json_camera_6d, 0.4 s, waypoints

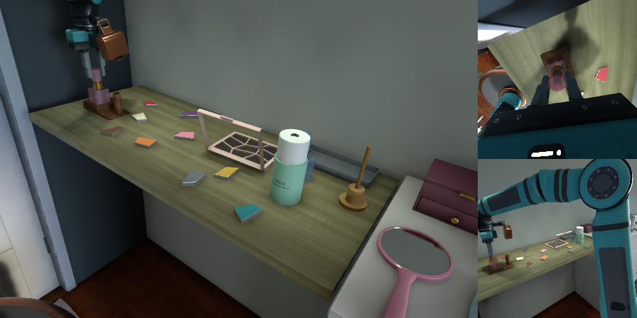R -425 -257 970, -6 86 50, 68 -33 66, 30. Camera 409, 7 -86 -50
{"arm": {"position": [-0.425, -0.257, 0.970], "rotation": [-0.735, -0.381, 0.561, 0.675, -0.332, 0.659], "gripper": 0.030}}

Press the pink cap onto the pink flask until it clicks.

{"arm": {"position": [-0.424, -0.256, 0.970], "rotation": [-0.961, -0.189, 0.203, 0.271, -0.474, 0.838], "gripper": 0.000}}
